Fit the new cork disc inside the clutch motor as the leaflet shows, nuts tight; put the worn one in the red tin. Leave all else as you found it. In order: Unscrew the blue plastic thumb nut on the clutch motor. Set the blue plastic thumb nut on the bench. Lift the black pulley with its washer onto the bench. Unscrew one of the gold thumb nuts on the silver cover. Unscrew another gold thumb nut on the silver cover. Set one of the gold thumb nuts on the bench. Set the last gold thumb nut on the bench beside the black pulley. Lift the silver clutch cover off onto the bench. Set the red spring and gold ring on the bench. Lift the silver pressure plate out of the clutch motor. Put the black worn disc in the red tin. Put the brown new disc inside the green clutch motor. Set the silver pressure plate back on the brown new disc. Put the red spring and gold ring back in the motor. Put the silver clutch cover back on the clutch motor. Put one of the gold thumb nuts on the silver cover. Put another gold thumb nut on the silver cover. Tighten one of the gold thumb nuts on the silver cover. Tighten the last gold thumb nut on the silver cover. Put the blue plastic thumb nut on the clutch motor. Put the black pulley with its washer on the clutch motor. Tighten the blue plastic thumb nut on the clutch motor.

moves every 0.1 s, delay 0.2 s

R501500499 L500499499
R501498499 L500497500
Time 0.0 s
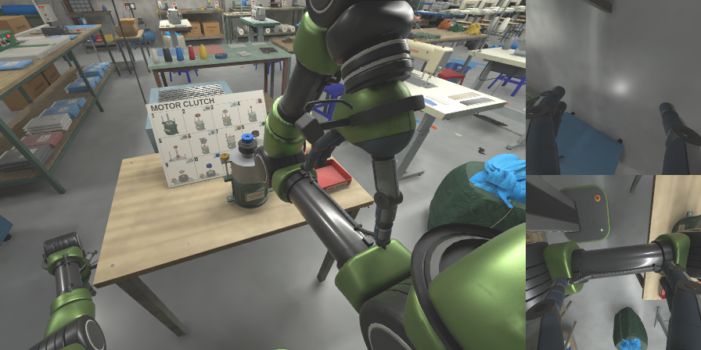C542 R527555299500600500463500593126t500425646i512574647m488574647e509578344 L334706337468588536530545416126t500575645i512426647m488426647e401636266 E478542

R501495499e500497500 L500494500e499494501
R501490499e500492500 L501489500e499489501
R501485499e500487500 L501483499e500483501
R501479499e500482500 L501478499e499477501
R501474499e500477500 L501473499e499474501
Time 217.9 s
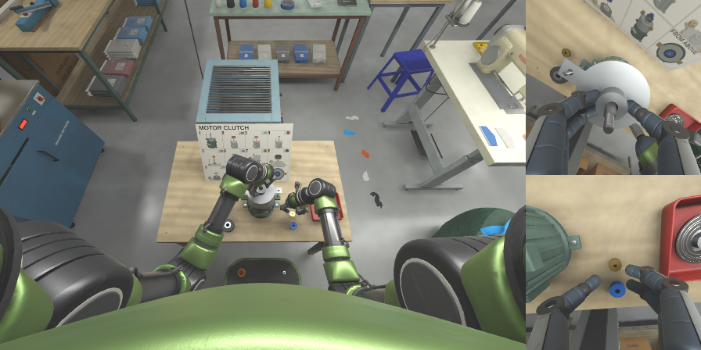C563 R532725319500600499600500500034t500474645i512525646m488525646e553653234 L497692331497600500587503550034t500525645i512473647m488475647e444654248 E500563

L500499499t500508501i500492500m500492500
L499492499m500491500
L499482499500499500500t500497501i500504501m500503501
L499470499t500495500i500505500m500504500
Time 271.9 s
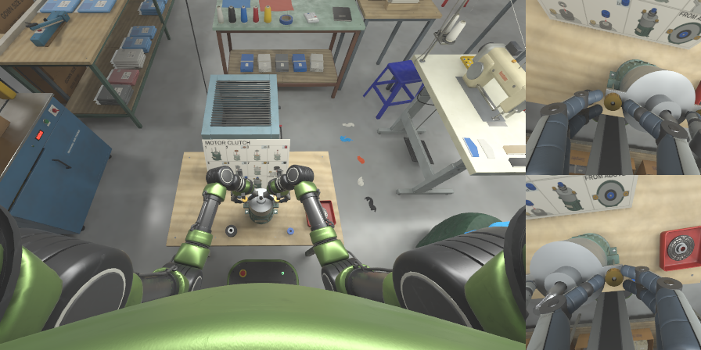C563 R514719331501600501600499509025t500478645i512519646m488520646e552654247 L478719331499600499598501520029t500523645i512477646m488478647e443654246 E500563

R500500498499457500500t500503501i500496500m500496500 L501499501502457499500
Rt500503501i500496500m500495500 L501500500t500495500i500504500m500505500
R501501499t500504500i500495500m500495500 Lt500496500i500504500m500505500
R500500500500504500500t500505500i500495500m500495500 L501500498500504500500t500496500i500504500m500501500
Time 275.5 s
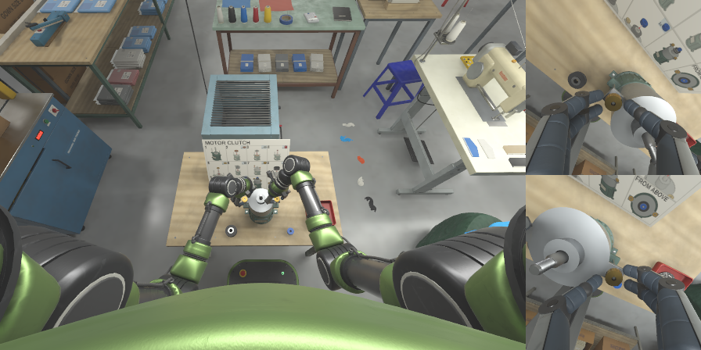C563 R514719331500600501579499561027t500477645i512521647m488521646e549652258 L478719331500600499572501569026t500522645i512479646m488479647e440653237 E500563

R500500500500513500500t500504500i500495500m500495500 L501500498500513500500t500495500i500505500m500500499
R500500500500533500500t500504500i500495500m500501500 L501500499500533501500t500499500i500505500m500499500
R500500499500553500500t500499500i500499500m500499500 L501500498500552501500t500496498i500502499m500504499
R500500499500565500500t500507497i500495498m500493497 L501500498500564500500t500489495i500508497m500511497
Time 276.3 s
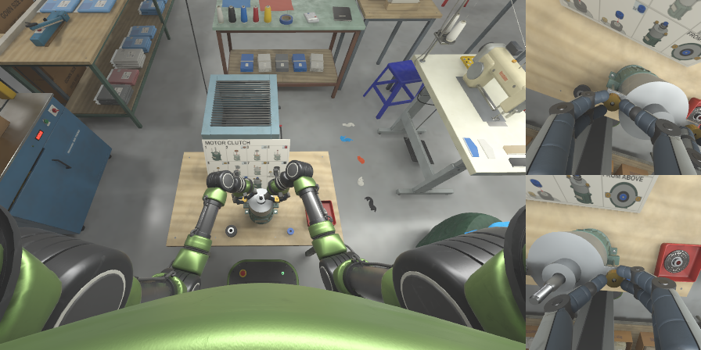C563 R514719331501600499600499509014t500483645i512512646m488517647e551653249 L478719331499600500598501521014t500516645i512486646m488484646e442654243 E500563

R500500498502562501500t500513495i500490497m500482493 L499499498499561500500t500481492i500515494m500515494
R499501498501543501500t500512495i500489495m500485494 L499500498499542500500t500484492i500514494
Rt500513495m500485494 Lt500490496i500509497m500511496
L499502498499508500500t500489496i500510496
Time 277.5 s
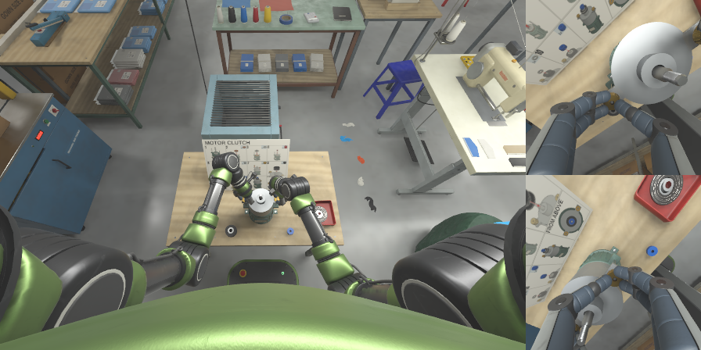C563 R514718332500600500564500423005t500489642i512509645m488515646e554653237 L478718331501600500571499430006t500510643i512488646m488487646e445652259 E500563

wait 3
R498501498t500512494i500490495m500485494 L499501499
R497502498500496499500t500504498i500497498m500492497 L500502499501496500500t500494497i500506497m500507497
R497502497500479499500t500493502i500508501m500502500 L500502499501479501500t500507501i500495500m500497500
R497502497500459499500t500487503i500513501m500508500 L500502499500459500500t500513503i500490501m500491501
R498502497499442500500t500485504i500514502m500509501 L500502500500442500500t500515503i500488501m500490501
R498502498500435500500t500494503i500500501m500500501 L500502500500435499500t500506503i500499501m500499501
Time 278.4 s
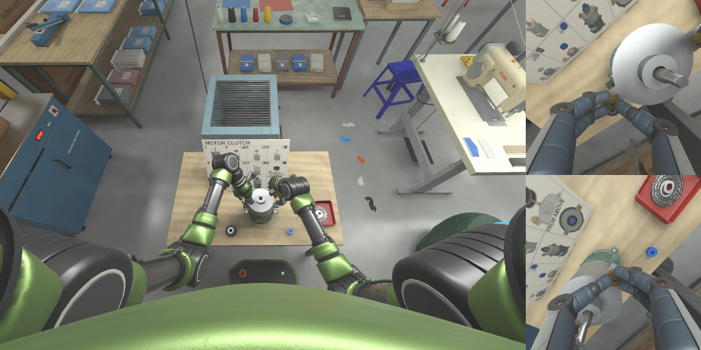C563 R514719332501600500568500427006t500489642i512510645m488515646e554653238 L478718331500600500576500434007t500510642i512487645m488486646e445652258 E500563

R499500500500448501500t500498501i500496501 L500499501500448499500t500502501m500504500
Ri500495500m500495500 L501499500t500501500i500504500m500505500
R500500499i500494500m500494500 Lt500502500i500505500m500505500
R500500499500499501500i500499500m500494500 L500500499501499500500i500505500m500505500
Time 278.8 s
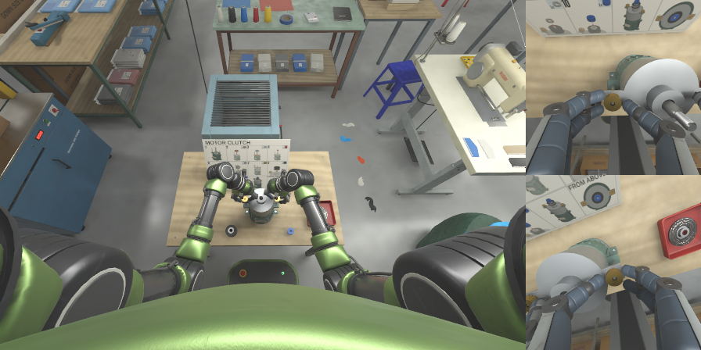C563 R514719331501600500599499483023t500479646i512518647m488519647e552654245 L478719331500600500600500494023t500521645i512481646m488481647e443654248 E500563

R500500500500513500500t500502499i500498499m500498499 L500500499501513500500t500498499i500501499m500502499
R500500500500528500500t500512496i500491496m500492496 L500500499501528500500t500485495i500510496m500511496
R499500500500540500500t500522490i500482492m500484492 L500499499501540500500t500474488i500519491m500519491
R499499500500546500500t500529484i500476488m500475488 L501499499500546500500t500472485i500523489m500523488
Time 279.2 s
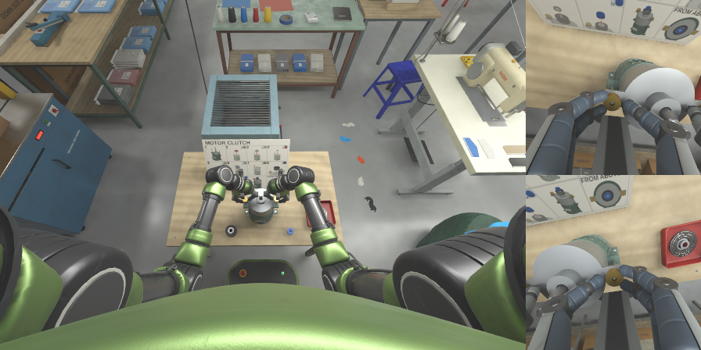C563 R514719331500600500600500490021t500478646i512517647m488516647e552654246 L478719331500600500600500501021t500522645i512484647m488484647e443654247 E500563

R499499499501547501500m500474487 L500499499500547500500t500476488m500522489
R499500499501547501500t500522489i500479490m500473487 L501500499500547500500i500521491m500522490
R499501499501536501500t500520490i500480490m500477489 L501500499500536500500m500522489
L501500499499522500500t500479489
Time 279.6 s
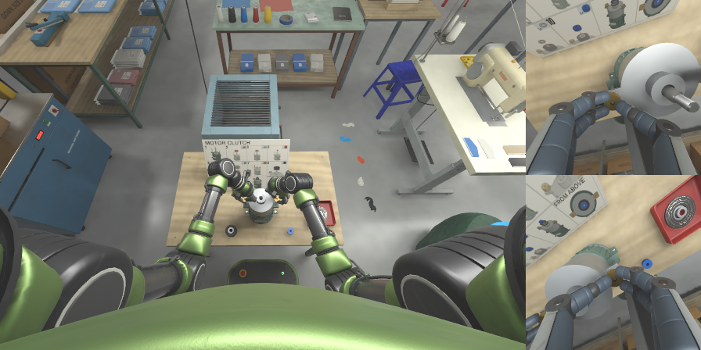C563 R514719332501600499584499446006t500489641i512511645m488514646e553654240 L478719331500600501590500456007t500511641i512487645m488488645e444653254 E500563

R498501499 Li500521490
hold
hold
hold
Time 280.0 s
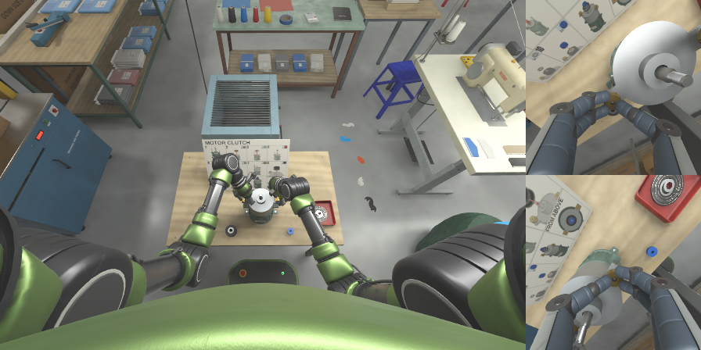C563 R514719332500600500565500424006t500489641i512510645m488514646e555653238 L478719331500600500573500432007t500511641i512487645m488488646e446652259 E500563

R498501499500503500500t500518491i500482491m500478490 L501500499501503500500t500481490i500520491m500520490
Rt500508497i500492496m500488495 L501500499501504500500t500491497i500510496m500510495
Rt500493503i500507500m500503500 Lt500507502i500495500m500495499
Rt500485505i500514502m500510501 Lt500515504i500488501m500487501
Rt500482505i500516502m500511501 Lt500517504i500488501m500486501
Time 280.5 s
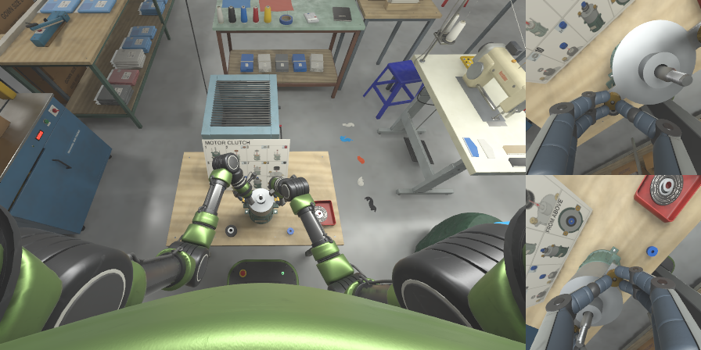C563 R514719332501600500564500423006t500489641i512511645m488515646e555653237 L478719331500600500572500431007t500511641i512487645m488488646e446652259 E500563

R499500499t500482504i500513501 L500499499500500500500t500516504m500487502
R500488499500496500500t500494501i500505500m500504500 L500489499500495500500t500505501m500495500
R500475498500490500500t500497500i500503500m500503500 L500477499500490500500t500504500i500495500m500495500
R501466497500485500500t500498500i500503500m500504500 L500467498500485500500t500510500i500488500m500489500
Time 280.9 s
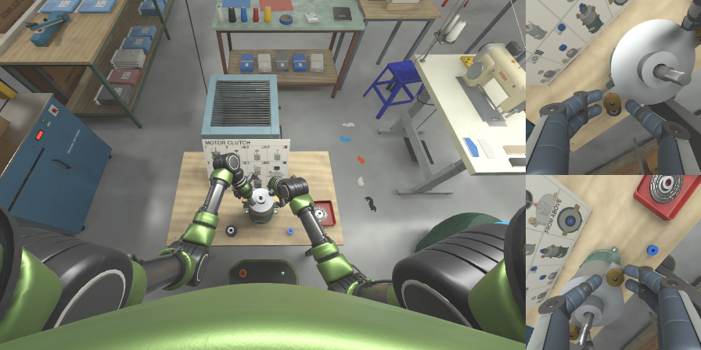C563 R514719331501600500563500422035t500473646i512525647m488525647e555653237 L478719331500600501571500429035t500527645i512476646m488475646e446652259 E500563

R504465494500484500500m500504500 L498465496500483500500t500513500i500485500m500486500
R513481481500484500500 L493477489500482500500
R524499466500486500500 L486493481500482500500
R532515453500486500500 L480506473500480500500
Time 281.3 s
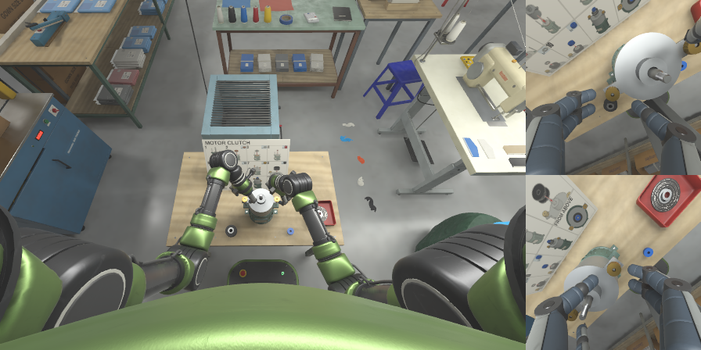C563 R514710331501600500573500431042t500470646i512529647m488529647e555653237 L478710330500600501580500440055t500537646i512465646m488465647e445653256 E500563

R535522448500487500500 L476512468500479500500
R534531450500486500500 L474515465500478499500
R530540456500486500500 L474517465500478500500
R522551468500485500500 L475520468500478500500
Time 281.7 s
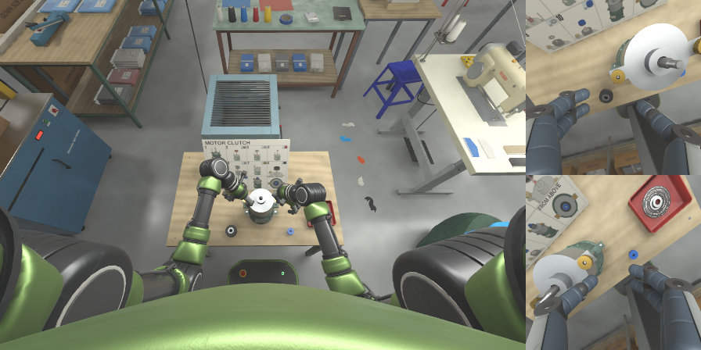C563 R523712318500600500583500444043t500469646i512529647m488530647e557651224 L472710323500600500591500459065t500542646i512459646m488459646e442654245 E500563

R515560479500485499500 L477523472500478500500
R508565490500486499500 L481526477500478500500
R504566496500487500500 L485530480500478500500
R501559499500489500500 L489534484500478501500
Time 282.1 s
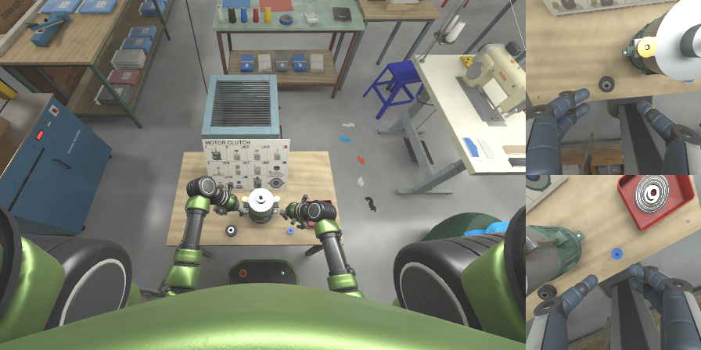C563 R531728307500600500591500459043t500469646i512530647m488530647e555650217 L464716313501600500599499484065t500542646i512459646m488459646e441653231 E500563

R500549499500491500500 L492538488500478501500
R500531499500494500500 L495541493500478500500
L497544496501478500500
L499546498501478500500
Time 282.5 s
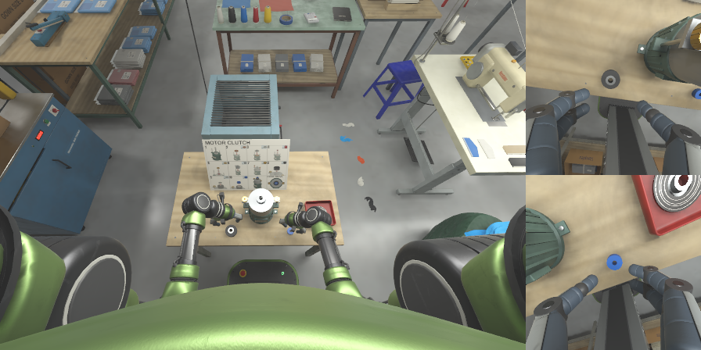C563 R532748305500600500596500471043t500469646i512530647m488530647e554652224 L460727307500600500600500509065t500542646i512459646m488459646e442651222 E500563

R500501499 L500546499501478500500
L500542499500480500500
L500536499500482500500
L500525499501488500500
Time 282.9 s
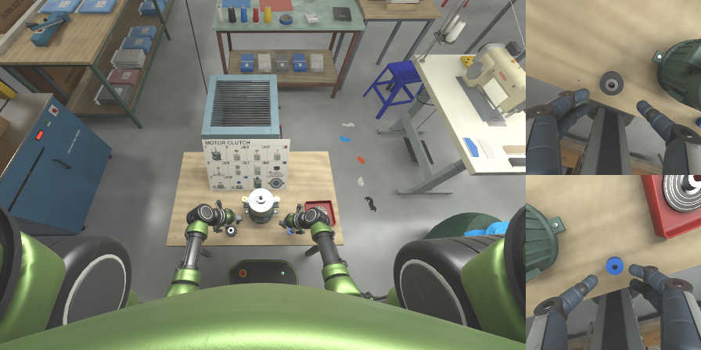C563 R532752305500600500597500474043t500469646i512530647m488530647e554652227 L459742307501600500594500534065t500542646i512459646m488459646e442651222 E500563

L500514500501493500500
hold
hold
hold
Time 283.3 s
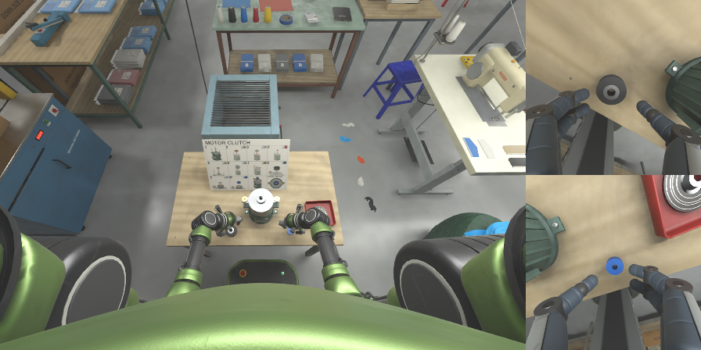C563 R532752305500600500597500474043t500469646i512530647m488530647e554652227 L459752307501600500587499549066t500542646i512459646m488459646e442651224 E500563

hold
hold
L500500499
R500501500 L500501499
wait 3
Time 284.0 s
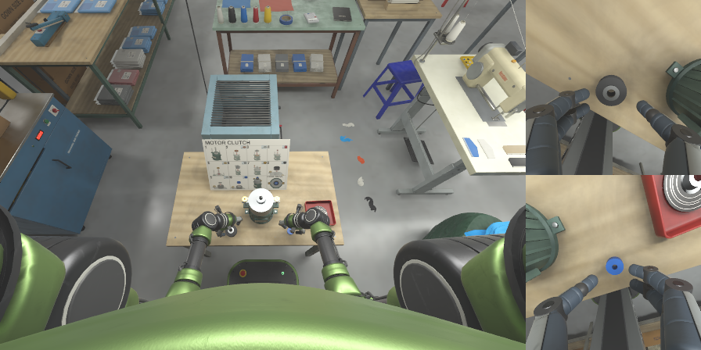C563 R532752305500600500597500474043t500469646i512530647m488530647e554652227 L459752307501600500587499550066t500542646i512459646m488459646e442651224 E500563

R501508499 L500509499
R501517499 L499517498500499501500
R501525499 L499525498
R500526500 L499526499
R500524499 L499524500
